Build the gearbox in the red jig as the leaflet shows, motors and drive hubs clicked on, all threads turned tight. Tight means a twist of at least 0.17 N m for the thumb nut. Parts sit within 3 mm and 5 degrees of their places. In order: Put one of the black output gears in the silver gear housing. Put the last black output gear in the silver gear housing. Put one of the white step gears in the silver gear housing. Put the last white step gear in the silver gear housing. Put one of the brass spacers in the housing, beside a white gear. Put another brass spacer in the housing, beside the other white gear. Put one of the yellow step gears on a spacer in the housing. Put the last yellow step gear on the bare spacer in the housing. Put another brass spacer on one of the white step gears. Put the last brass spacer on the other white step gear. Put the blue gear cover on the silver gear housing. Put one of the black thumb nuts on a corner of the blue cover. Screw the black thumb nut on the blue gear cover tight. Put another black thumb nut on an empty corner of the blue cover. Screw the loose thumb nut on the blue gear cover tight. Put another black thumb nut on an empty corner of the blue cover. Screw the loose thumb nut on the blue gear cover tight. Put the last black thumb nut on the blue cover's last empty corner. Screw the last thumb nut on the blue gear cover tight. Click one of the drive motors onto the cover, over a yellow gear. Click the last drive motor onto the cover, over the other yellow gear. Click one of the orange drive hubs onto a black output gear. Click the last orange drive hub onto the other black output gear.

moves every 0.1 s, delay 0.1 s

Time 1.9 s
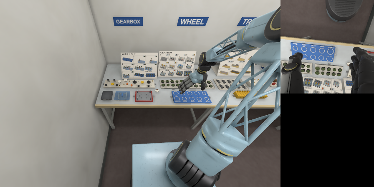C551 R602668400500600500400500495153t500408676i530590678m500590678r470590678e589520317

hold
B502500504
B508500515
B516500529
R498501502 B525501544
B531502556
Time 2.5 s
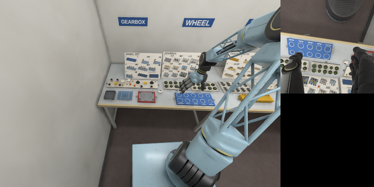C551 R602668400500600501400500495153t500408676i530590678m500590678r470590678e590520315

R498500501 B536502565
B539502568
B540503571
R499500501 B539503571
B536502564
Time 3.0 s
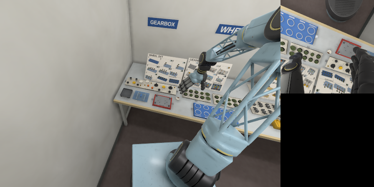C551 R601668400500600500400500495153t500408676i530590678m500590678r470590678e590520313

B531502553
B525501544
R501499498 B517501530
B508500515
R503500498
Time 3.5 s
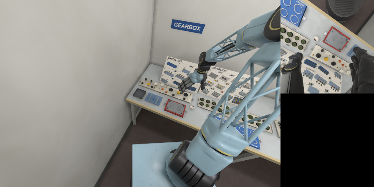C551 R602668400501600500400501495153t500408676i530590678m500590678r470590678e589520316

hold
R500500500
hold
hold
hold
